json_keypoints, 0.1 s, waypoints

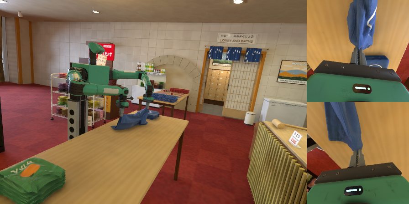R 535 -191 168, -2 1 -100, 95 -32 -2, 3. L 609 210 167, -1 0 -100, -96 27 1, 4. Base. Camera 1246 -1415 593, -33 92 -20, 93 35 10
{"right": {"points": [537.8, -191.8, 287.9, 524.0, -187.0, 168.2, 546.1, -194.5, 167.7]}, "left": {"points": [610.9, 209.3, 287.0, 598.0, 212.9, 167.1, 620.9, 206.6, 166.8]}, "base": [0.0, 0.0, 0.000]}

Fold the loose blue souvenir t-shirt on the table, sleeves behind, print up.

{"right": {"points": [533.8, -198.0, 307.6, 519.3, -194.1, 188.1, 539.7, -199.6, 187.3]}, "left": {"points": [597.0, 210.7, 303.9, 583.7, 213.7, 184.2, 604.0, 209.0, 183.7]}, "base": [0.0, 0.5, 0.000]}
